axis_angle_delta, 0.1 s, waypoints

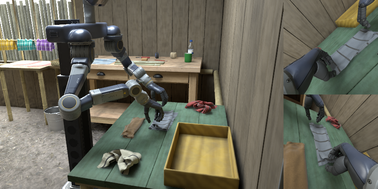R 417 -138 59, 1 6 -100, 68 73 5, 26, tips 15 26 124, 21 67 125, 4 67 125, -13 68 121, -28 70 109. L 407 107 56, 18 -8 -98, -95 24 -20, 26, tips 15 -26 124, 21 -67 125, 4 -67 125, -12 -68 121, -28 -70 109. Base. Camera 684 -1299 580, -26 92 -30, 96 26 -2

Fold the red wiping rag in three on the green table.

right position: 0.6 -1.9 3.5; rotation: -0.03 0.02 -1.00 9.8; thumb: 0.0 -0.1 0.0; index: 0.0 0.1 0.0; middle: 0.0 0.0 -0.1; ring: 0.0 0.0 0.0; little: 0.1 0.0 0.1
left position: 0.6 2.7 3.1; rotation: 0.22 0.97 -0.11 4.3; gripper: 2.6; thumb: 0.0 0.0 -0.1; index: 0.0 0.0 0.0; middle: 0.0 0.0 0.0; ring: 0.0 0.0 0.0; little: 0.0 0.0 0.0
base: 0.0 0.0 0.0
